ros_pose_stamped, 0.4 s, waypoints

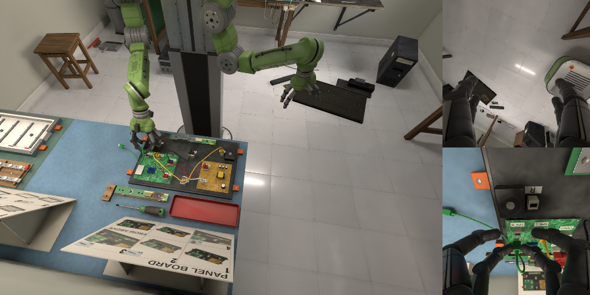R 428 -110 68, 38 0 -92, 0 100 0, 44, tips 18 -30 130, 18 30 131, -18 14 145, -18 -13 145. L 126 524 175, -17 20 -96, 35 -90 -25, 126, tips 18 74 147, 18 -74 147, -18 -74 147, -18 74 147. Base. Camera 870 282 825, -55 -8 -83, -16 99 1
right_pose: {position: {x: 0.4284, y: -0.1099, z: 0.0681}, orientation: {x: -0.001, y: 0.981, z: -0.001, w: 0.194}}
right_gripper: {position: 0.0443}
right_thumb: {thumb_x: 0.0184, thumb_y: -0.0300, thumb_z: 0.1304}
right_index: {index_x: 0.0184, index_y: 0.0302, index_z: 0.1308}
right_middle: {middle_x: -0.0184, middle_y: 0.0137, middle_z: 0.1446}
right_ring: {ring_x: -0.0184, ring_y: -0.0127, ring_z: 0.1447}
left_pose: {position: {x: 0.1262, y: 0.5242, z: 0.1751}, orientation: {x: -0.974, y: -0.185, z: 0.067, w: 0.116}}
left_gripper: {position: 0.1261}
left_thumb: {thumb_x: 0.0184, thumb_y: 0.0740, thumb_z: 0.1466}
left_index: {index_x: 0.0184, index_y: -0.0741, index_z: 0.1465}
left_middle: {middle_x: -0.0184, middle_y: -0.0741, middle_z: 0.1465}
left_ring: {ring_x: -0.0184, ring_y: 0.0741, ring_z: 0.1465}
base: {forward: 0.0000, left: 0.0000, turn_left: 0.000}

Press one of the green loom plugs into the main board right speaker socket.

right_gripper: {position: 0.0439}
right_index: {index_x: 0.0184, index_y: 0.0296, index_z: 0.1302}
right_middle: {middle_x: -0.0184, middle_y: -0.0038, middle_z: 0.1363}
right_ring: {ring_x: -0.0184, ring_y: 0.0050, ring_z: 0.1362}
left_pose: {position: {x: 0.1261, y: 0.5242, z: 0.1752}, orientation: {x: -0.974, y: -0.185, z: 0.067, w: 0.116}}
base: {forward: 0.0001, left: 0.0001, turn_left: 0.000}
